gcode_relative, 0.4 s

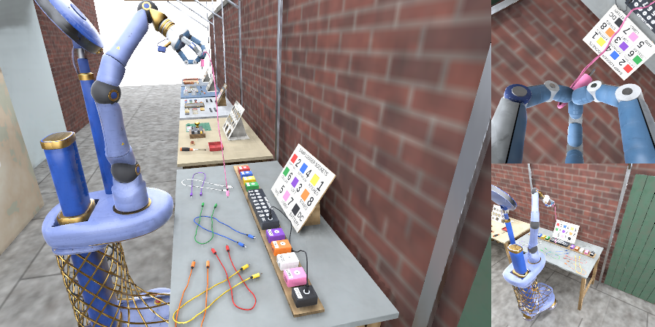R 408 -57 1569, 71 -32 -63, 11 93 -34, 0, tips 0 -8 133, 6 3 130, -6 7 134. Base. Camera 344 -1199 1618, 17 91 -38, 98 -19 -2

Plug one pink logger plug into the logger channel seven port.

G91 G1 X0.0 Y0.0 Z0.0 A0.0 B0.0 C0.0 S2.0
